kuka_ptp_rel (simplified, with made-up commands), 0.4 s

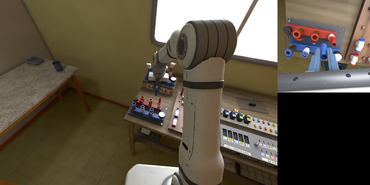R joints -10 28 102 0 50 13, 579 88 179, -1 0 -100, -6 -100 0, 14. Torso joints 574. Base. Camera 4 156 743, 69 5 -72, 8 -100 0

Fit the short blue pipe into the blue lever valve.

PTP_REL {A1 -9.90, A2 1.21, A3 -0.85, A4 0.10, A5 -0.39, A6 9.84}
GRIP(0.0)
